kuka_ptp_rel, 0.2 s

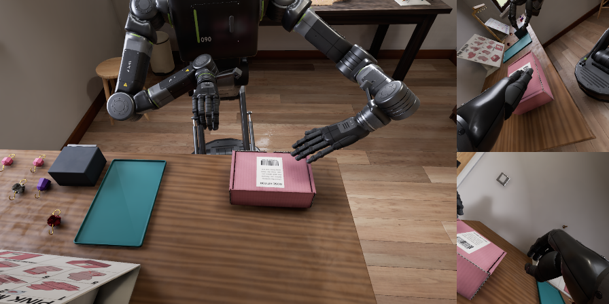R joints 46 23 -83 137 -38 -106 71, 403 -39 947, 70 -2 -71, 71 -1 71, 13, tips 15 33 124, 21 60 125, 4 60 125, -12 61 122, -28 63 110. L joints 54 44 -34 76 95 -96 -71, 496 280 883, -2 -3 -100, 3 100 -4, 28, tips 55 -104 75, 27 -143 97, 6 -150 106, -17 -145 97, -40 -123 85. Torso joints 267. Base. Camera 977 -29 1454, -67 3 -74, 9 100 -4

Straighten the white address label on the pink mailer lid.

R: PTP_REL {A1 -0.01, A2 0.05, A3 0.02, A4 0.01, A5 0.02, A6 0.04, A7 0.03}
R: GRIP(12.5)
L: PTP_REL {A1 -0.14, A2 3.86, A3 2.49, A4 -2.44, A5 1.14, A6 -1.04, A7 -1.78}
L: GRIP(29.3)
L: SET_middle({middle_x -0.3, middle_y -0.8, middle_z -1.3})
